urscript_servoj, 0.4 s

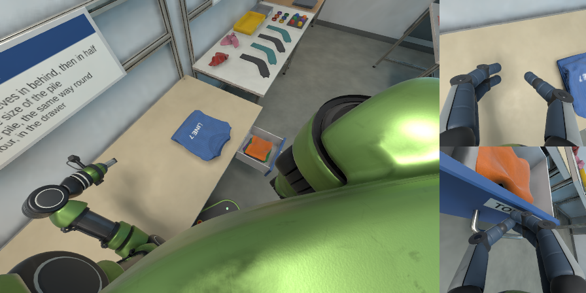R joints 87 11 56 21 -89 -71, 256 -584 747, 83 3 -55, 48 -53 70, 0, tips 0 -4 144, 12 4 146, -12 5 147. L joints 31 -4 137 54 -103 87, 480 316 1108, 61 8 -79, 21 -98 6, 39, tips 0 29 146, 12 -27 146, -12 -27 147. Torso joints 709. Base. Head -26 63. Camera 88 -29 1694, 41 -20 -89, -43 -90 0
servoj([1.5152, 0.1900, 0.9750, 0.3591, -1.5463, -1.2353]) # right
rq_move(255) # right
set_thumb([0.000, -0.004, 0.144]) # right
set_index([0.012, 0.004, 0.146]) # right
set_middle([-0.012, 0.005, 0.147]) # right
servoj([0.5328, -0.0647, 2.3888, 0.9435, -1.7910, 1.5103]) # left
rq_move(177) # left
set_thumb([0.000, 0.029, 0.146]) # left
set_index([0.012, -0.027, 0.146]) # left
set_middle([-0.012, -0.027, 0.147]) # left
set_torso([0.709])
set_base([0.000, 0.000, 0.0000])
set_head([-0.4492, 1.0984])

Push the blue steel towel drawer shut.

servoj([1.4237, 0.1286, 1.0520, 0.3928, -1.5340, -1.1527]) # right
set_thumb([0.000, -0.002, 0.144]) # right
set_middle([-0.012, 0.003, 0.146]) # right
servoj([0.5329, -0.0639, 2.3874, 0.9437, -1.7909, 1.5100]) # left
rq_move(176) # left
set_thumb([0.000, 0.029, 0.145]) # left
set_index([0.012, -0.028, 0.146]) # left
set_base([0.000, 0.000, 0.0003])
set_head([-0.4481, 1.0985])
